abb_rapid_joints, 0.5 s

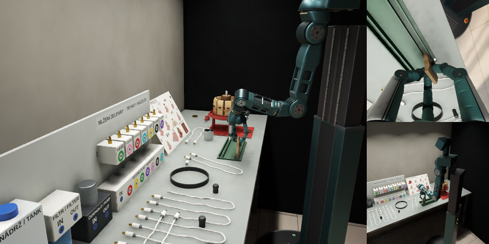R joints 9 1 108 -39 -102 -111, 364 -110 104, -5 3 -100, 0 100 3, 6, tips 0 -6 150, 17 10 152, -7 4 148. Torso joints 841. Base. Camera 926 1255 637, -20 -94 -29, -98 21 -1
MoveAbsJ [9.0,0.9,108.1,-39.0,-101.6,-110.8], vmax, fine, tool0;
g_MoveTo 5.8;
Set_thumb [0.0,-6.5,149.6];
Set_index [16.7,9.7,151.6];
Set_middle [-6.8,3.9,147.6];
Set_torso [840.6];
Set_base [0.0,0.0,0.0];

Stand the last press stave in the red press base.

MoveAbsJ [9.0,2.1,113.2,-40.0,-106.4,-114.9], vmax, fine, tool0;
g_MoveTo 2.5;
Set_thumb [0.0,8.2,140.6];
Set_index [-9.3,-5.4,135.6];
Set_middle [9.0,-5.0,136.6];
